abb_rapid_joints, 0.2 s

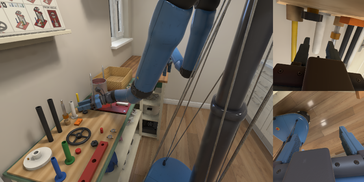R joints 46 1 114 0 -115 -46, 323 -467 142, 0 0 -100, 0 -100 0, 94. L joints -24 17 48 -88 -71 -67, 601 211 83, 65 74 -17, -75 66 0, 41. Torso joints 803. Base. Camera -52 629 557, 47 -75 -47, -85 -53 1
T_ROB_R: MoveAbsJ [46.0,1.3,113.5,0.1,-114.8,-45.9], vmax, fine, tool0;
T_ROB_R: g_MoveTo 94.0;
T_ROB_L: MoveAbsJ [-24.3,16.9,47.7,-88.0,-70.5,-66.5], vmax, fine, tool0;
T_ROB_L: g_MoveTo 40.5;
Set_torso [803.3];
Set_base [0.0,0.0,0.0];

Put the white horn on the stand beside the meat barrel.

T_ROB_R: MoveAbsJ [45.9,1.4,113.4,0.0,-114.8,-45.9], vmax, fine, tool0;
T_ROB_L: MoveAbsJ [-24.2,17.0,47.6,-88.0,-70.4,-66.5], vmax, fine, tool0;
Set_base [-0.1,0.0,0.0];
